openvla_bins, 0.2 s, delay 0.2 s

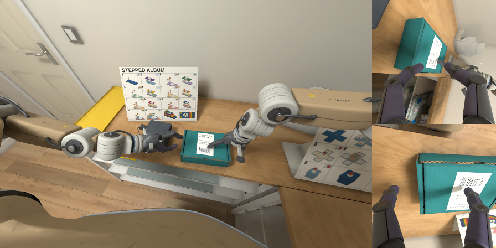R 170 108 549, -11 47 87, -99 -16 -4, 124, tips 0 -74 146, 0 66 150. L -37 73 511, 79 4 62, 45 -72 -53, 37, tips 0 27 146, 0 -27 146. Base. Head 12 50. Camera 576, 0 -64 -77

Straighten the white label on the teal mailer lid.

129 135 135 128 128 128 255 128 128 128 128 128 128 128 128 128 128 128 128 76 128 128 128 128 128 128 128 128 128 128 128
